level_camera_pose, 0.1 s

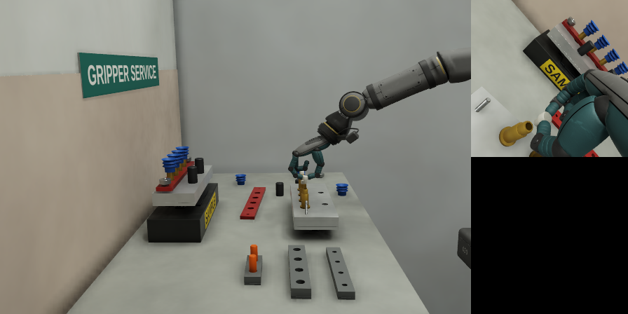R 162 283 1094, -8 100 1, -99 -8 9, 3, tips 15 27 90, 15 49 92, 6 37 57. Base. Camera 413, -1 20 98, 100 3 0
R541571523492600501401492509003t500500500i500500500m500500500 B500500500

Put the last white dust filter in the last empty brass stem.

R541571523492600501401492509000t500503498i501496498
